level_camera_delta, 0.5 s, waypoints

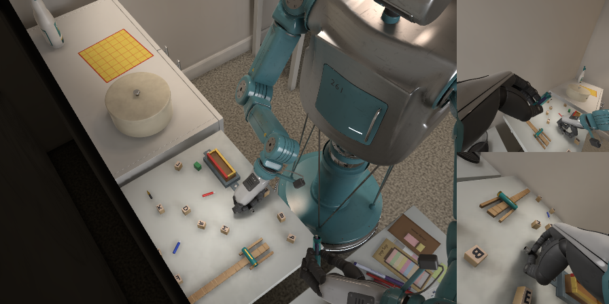R 37 1016 475, 0 100 0, -86 0 -52, 0, tips 17 35 106, 19 57 107, 6 44 67. L 153 719 234, -26 58 77, 97 16 21, 8, tips 17 -36 124, 25 -59 125, 8 -59 125. Base. Camera 1020, -1 84 55, 100 2 0

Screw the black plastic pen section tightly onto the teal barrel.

R488431492497477505500t501506498i501495498m500501497 L487500524512491488492t504472487i497515494m498514493
